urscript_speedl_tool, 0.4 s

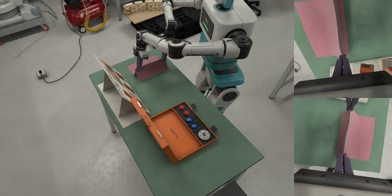R 66 1001 1182, -18 98 -9, -47 -1 88, 3. L -112 1001 1088, -18 98 -9, 47 1 -88, 3. Base. Camera 1087, -4 77 64, 100 5 0

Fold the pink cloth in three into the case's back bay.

speedl(in_tool([0.033, 0.000, -0.165, 0.00, 0.00, 0.00]), a=5) # right
rq_move(244) # right
speedl(in_tool([-0.033, 0.001, -0.167, 0.00, 0.00, 0.00]), a=5) # left
rq_move(243) # left
set_base([0.000, 0.000, 0.000])
